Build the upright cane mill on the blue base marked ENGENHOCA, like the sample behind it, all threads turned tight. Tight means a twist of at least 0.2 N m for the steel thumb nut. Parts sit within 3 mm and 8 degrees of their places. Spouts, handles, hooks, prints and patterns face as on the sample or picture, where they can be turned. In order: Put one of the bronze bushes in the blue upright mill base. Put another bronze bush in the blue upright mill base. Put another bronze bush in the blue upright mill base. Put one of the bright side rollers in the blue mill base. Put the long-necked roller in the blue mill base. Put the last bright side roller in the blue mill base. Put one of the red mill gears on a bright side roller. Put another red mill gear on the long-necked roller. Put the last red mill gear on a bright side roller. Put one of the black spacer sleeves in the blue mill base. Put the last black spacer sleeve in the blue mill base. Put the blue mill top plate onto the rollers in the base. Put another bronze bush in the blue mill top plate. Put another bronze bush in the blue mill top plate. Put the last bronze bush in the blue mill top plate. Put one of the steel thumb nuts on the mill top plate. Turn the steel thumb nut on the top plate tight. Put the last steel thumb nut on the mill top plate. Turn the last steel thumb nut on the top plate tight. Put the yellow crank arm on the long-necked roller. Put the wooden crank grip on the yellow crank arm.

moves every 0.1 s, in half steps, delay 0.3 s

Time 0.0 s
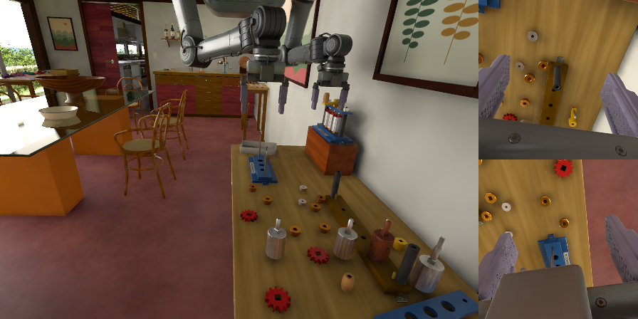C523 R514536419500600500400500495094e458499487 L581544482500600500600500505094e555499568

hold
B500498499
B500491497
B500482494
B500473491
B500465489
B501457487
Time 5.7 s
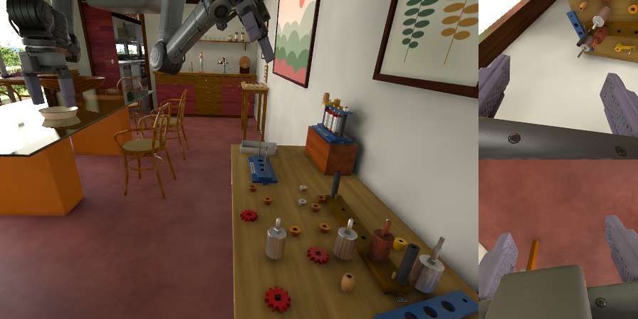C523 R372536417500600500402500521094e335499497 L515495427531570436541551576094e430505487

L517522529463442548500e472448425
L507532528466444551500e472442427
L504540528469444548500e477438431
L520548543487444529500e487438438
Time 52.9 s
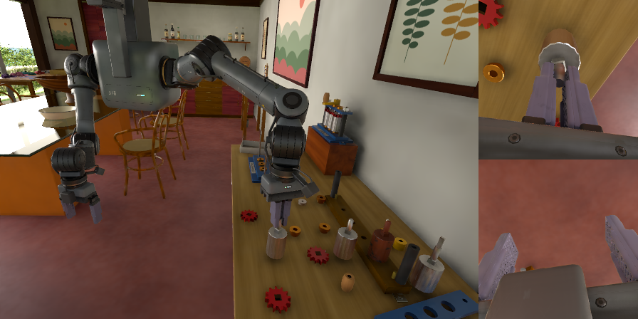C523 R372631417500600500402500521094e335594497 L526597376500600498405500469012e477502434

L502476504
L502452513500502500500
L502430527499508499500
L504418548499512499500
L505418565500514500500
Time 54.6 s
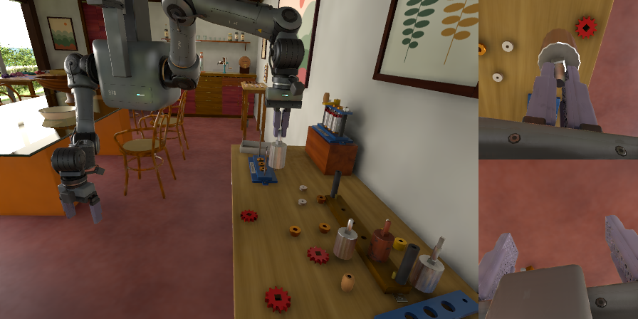C523 R372631417500600500402500521094e335594497 L528552421500600498400500500011e458467444

hold
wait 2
B497499500
B488496500
B476493499
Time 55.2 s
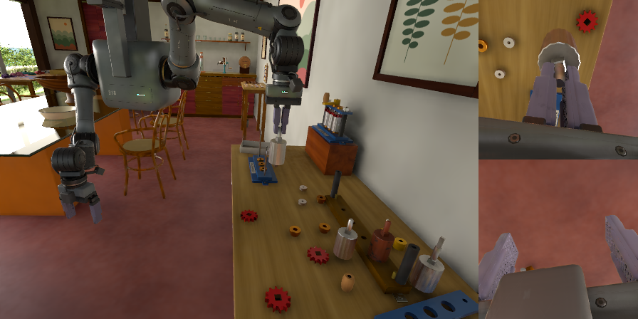C523 R371631417500600500402500521094e335594497 L529551422500600498400500501011e457466445

B463489499
B453486500
B446484500
B443483499
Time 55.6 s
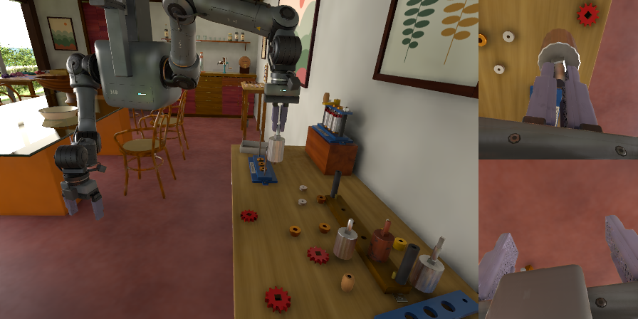C523 R371631424500600500402500521094e334594502 L528550429500600498400500501011e457466450

B442483499
B444483499
B450485499
B458487499
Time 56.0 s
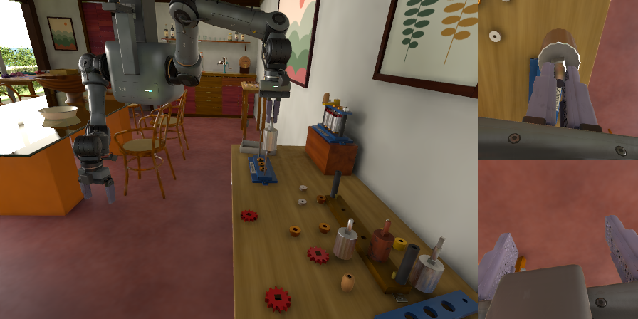C523 R368631450500600500402500521094e332594526 L526551455500600498400500501011e455466474

B468490500
B480494500
B492498500
hold
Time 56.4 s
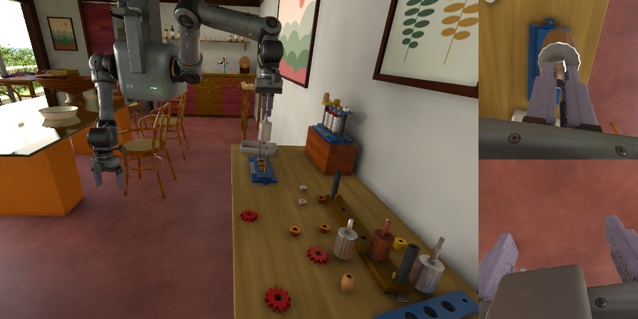C523 R366631473500600500402500521094e330594550 L523551477500600498400500502011e452466498

hold
hold
L500496503
hold
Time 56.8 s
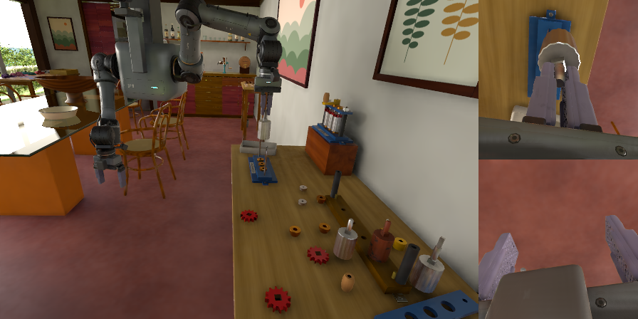C523 R366631475500600500402500521094e330594556 L523550480500600498400500502011e452466503

hold
hold
L503502520500504500500
L504510542500510500500
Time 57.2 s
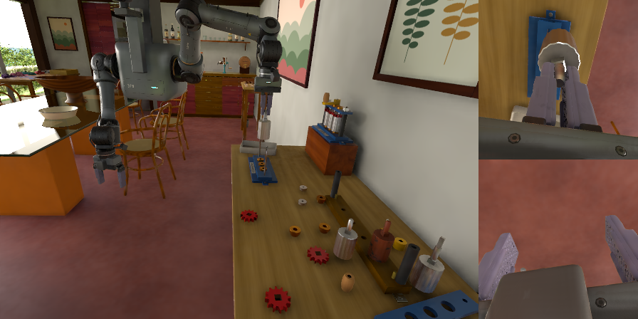C523 R366631476500600500402500521094e330594555 L523551480500600498400500502011e452466503

L505522562500514500500
L505532573503516500500
L507540580503518500500
L508544579501518501500
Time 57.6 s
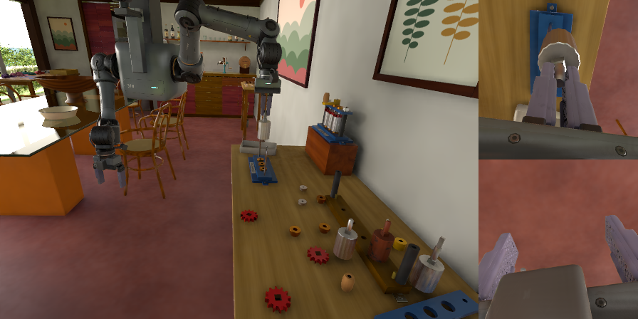C523 R366631476500600500402500521094e330594555 L524553486500600498400500507011e452467502

L508546579501518501500
L507546578501518499500
L507546578501516499500e529526492
L507550572501516501500e538526494
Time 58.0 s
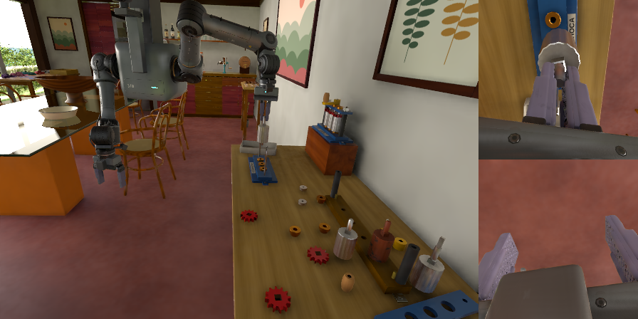C523 R366631476500600500402500521094e330594555 L525563504499600499402500520011e453472498

L506556555501512501500e539532493
L504560534500508500500e532534492
L500550514e524530495
L500534503e513520495
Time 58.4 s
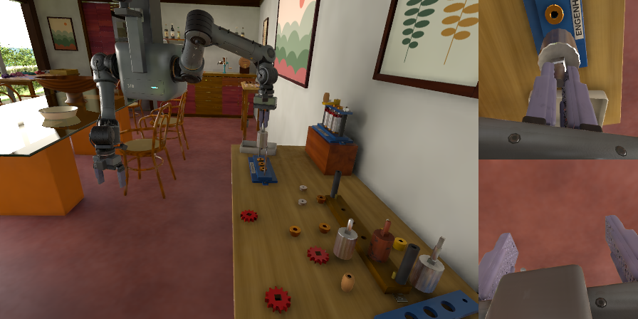C523 R366631476500600500402500521094e330594555 L526575521500600500405500532011e460479496

L501514499e504508498
Le501500501
hold
hold
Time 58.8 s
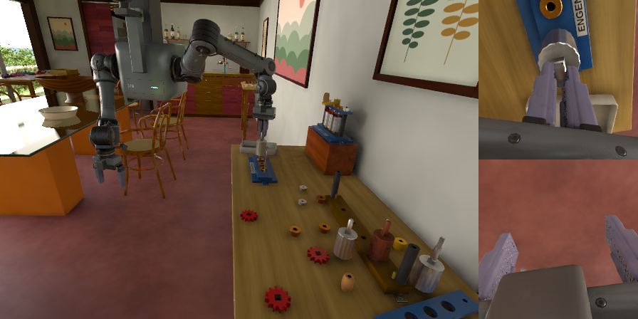C523 R366631476500600500402500521094e330594555 L526586524500600500406500535011e466486494

L500496500
hold
L501498499
L501502501
L501504501
L501506501499500501500
L503506500
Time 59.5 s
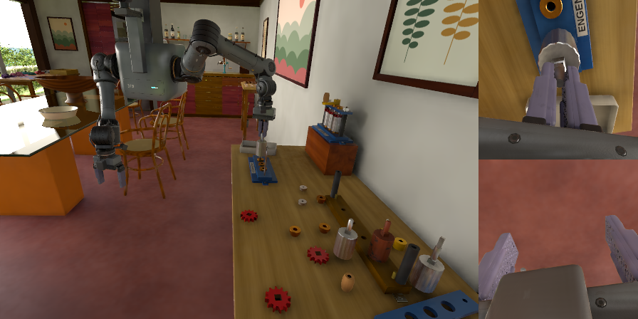C523 R366631476500600500402500521094e330594555 L526586524500600500406500534011e466486494

L503506500
L500506500
L500506500
L500504500
